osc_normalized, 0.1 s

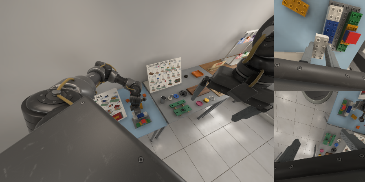R 383 -51 550, 0 0 -100, 0 100 0, 110. L 391 283 83, 0 0 -100, -52 -85 0, 30. Base. Camera 110 48 806, 50 40 -77, 62 -78 0

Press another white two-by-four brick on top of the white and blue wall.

[0.000, 0.000, 0.000, 0.000, 0.000, 0.000, -1.00, -0.016, -0.036, -0.008, -0.001, 0.004, 0.014, 0.69, 0.000, 0.000, 0.000]
